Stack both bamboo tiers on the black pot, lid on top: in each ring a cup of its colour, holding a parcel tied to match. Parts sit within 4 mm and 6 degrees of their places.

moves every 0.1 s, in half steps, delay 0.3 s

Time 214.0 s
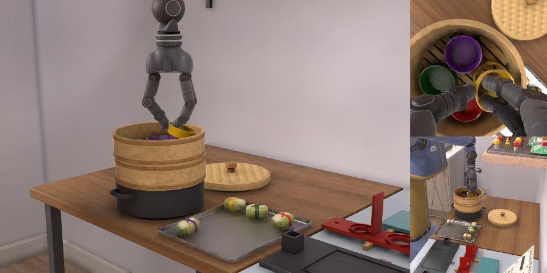C513 R480572576500600499600500492005t500486676i515514678m485512678e495448477

R494518501t500506498i500494498m500494498
R493516500t500509497i500495498
R493512500t500508497i500496498m500496499
R493506500t500504498i500499499m500499499
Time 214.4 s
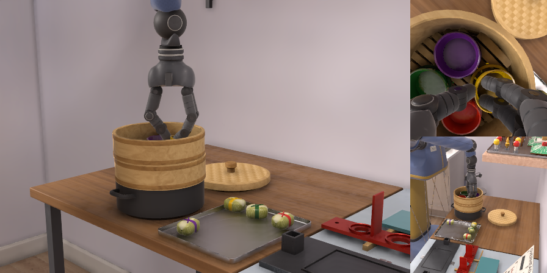C513 R479577577500600499600500492005t500484676i515513677m485511677e496451479

R494502501t500500499i500501500m500501500
R494500501t500499500i500502501m500502500
Rt500498500i500504501m500503500
Rt500497500i500505501m500504500
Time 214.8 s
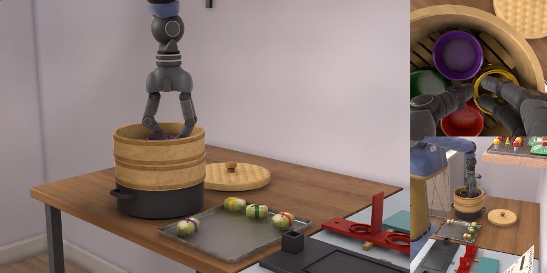C513 R479579577501600500600499492007t500483677i515513677m485511677e496452479

Rt500496499i500507500m500507500
Ri500505501
Rt500499500m500505501
R496494500
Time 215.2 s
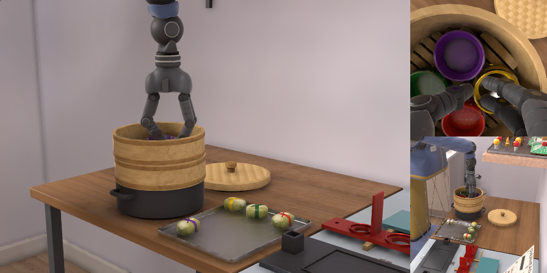C513 R478579577500600500600500492014t500480677i515517678m485515677e497452479

R496482500
R497466499
R502446496500504500500
R511434491500514500500
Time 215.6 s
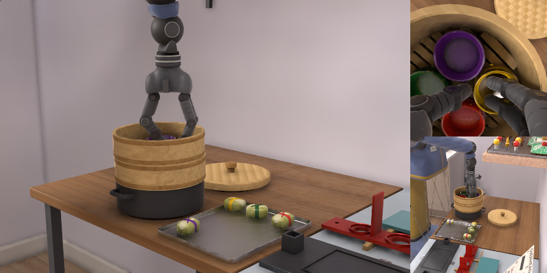C513 R478579577500600500600500492021t500478677i515521678m485521678e496451479

R533438481500532500500e483482456
R556452469500552500500t500496500i500504500m500504500e484494449
R571470463500566500500t500487500i500512500m500513500e489510446
R578484459500572500500t500484500i500516500m500516500e493522449
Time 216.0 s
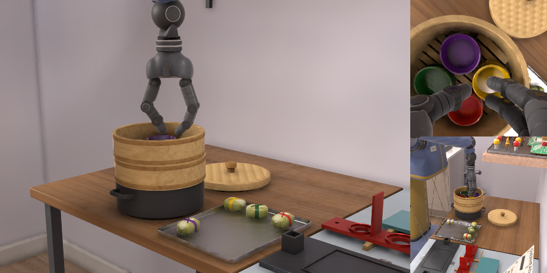C513 R481567575500600500599500483021t500478677i515521678m485521678e493446472

R578500456500576500500e495526456
R576512455499576498500
R572528457499574498500
R569544459499574498500
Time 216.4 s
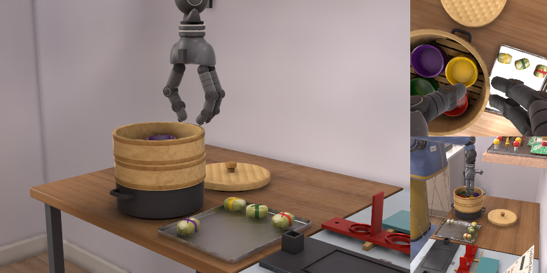C513 R500562565499600500573501431050t500463677i515535678m485535678e491450460

R568556457499574498500e505544476
R568564457499574498500e505542481
R564570460499576498500e507546484
R562578459501576497500e507550484
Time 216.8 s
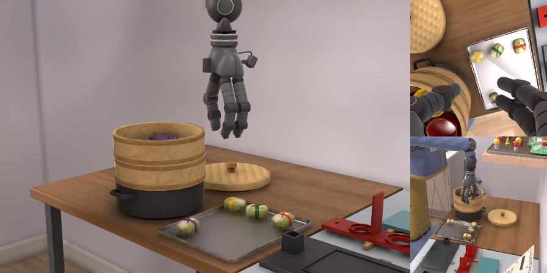C513 R516572555499600500523500403054t500461677i515538678m485537678e491458454

R562580459501574497500
R560578460501570497500
R551566468501560497500
R539552475501548497500
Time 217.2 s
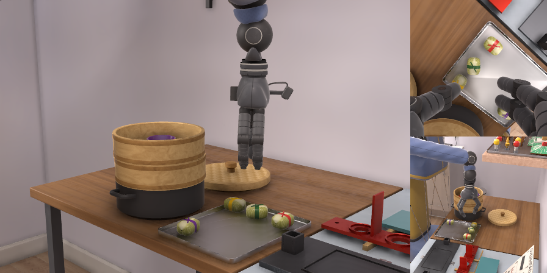C513 R529587547499600500472500404054t500461677i515538678m485537678e493468451

R525534483499532498500
R513520490499518498500
R503506498501508497500
hold
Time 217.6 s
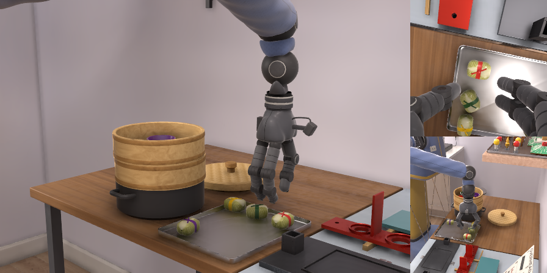C513 R540601540499600500435499424054t500461677i515538678m485537678e494476450

R498496501
hold
R498498501
R500506500e503500510
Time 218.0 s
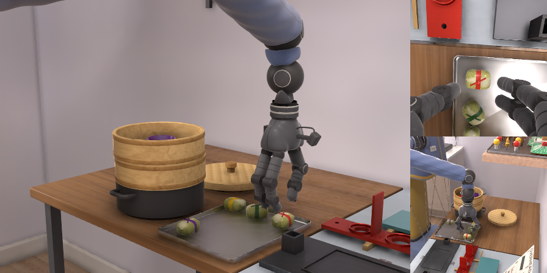C513 R541603539500600500431500428054t500461677i515538678m485537678e494476449

R502518499499500498500e506506515
R502528499e507526508
R500534500t500504500i500495500m500496500e508542505
R499532498t500505500i500494500m500495500
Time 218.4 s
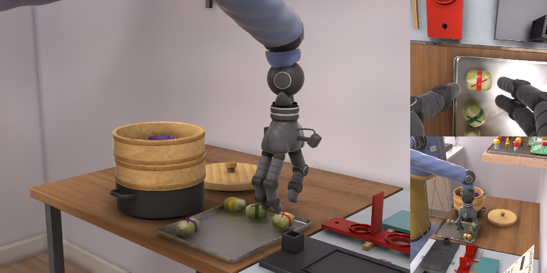C513 R542605539500600500431500428054t500461677i515538678m485537678e494476451

R497522499t500505500i500494500m500495500
R496508500t500505500i500494500m500495500
R496500500t500501500i500494500m500495500
Rt500502499i500498499m500499499
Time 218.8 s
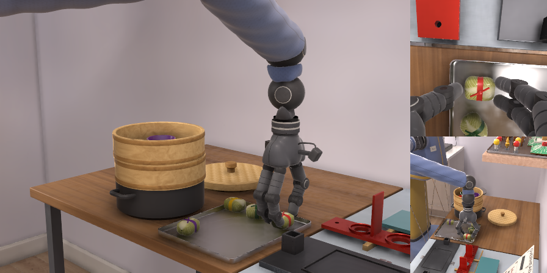C513 R542613539500600500431500428044t500466677i515532678m485533678e495482451

Rt500505499i500497499m500498499
R498498501t500508498i500496499m500497499
Ri500496499m500496499
Ri500495498m500495499
R497484499i500495499
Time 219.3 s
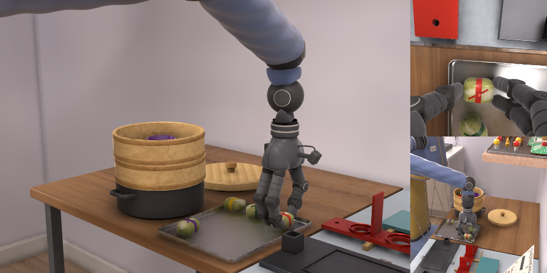C513 R542613539500600500431500428041t500468676i515531678m485531678e495482451

R497466499
R497438502
R492414502
R477396509498508501500e490466487
R458392516498516501500e489460490
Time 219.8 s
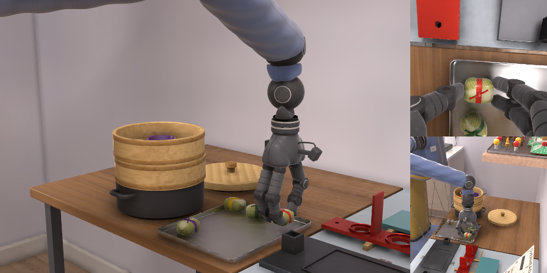C513 R542608539500600500431500428039t500468676i515530678m485530678e494480449

R437400523498524501500
R420412529498530501500
R410422532498534501500
R404428534499536503500
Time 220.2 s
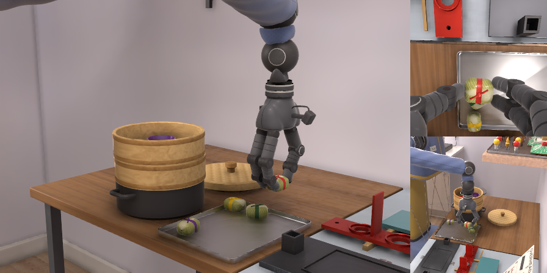C513 R536586541501600500425501434038t500469676i515529678m485530678e491473446

R400432536501538502500e497474507
R399440537499540503500e499466514
R392448538499542503500e501464521
R388460539499542503500e502464527
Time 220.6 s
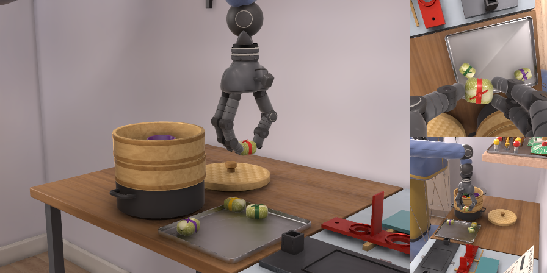C513 R517570548501600500410501456038t500469676i515529678m485530678e490467445

R386480535499544503500e496440533
R387498532499544503500e495434538
R400512527501540502500e500462535
R419522520501532502500e508492530
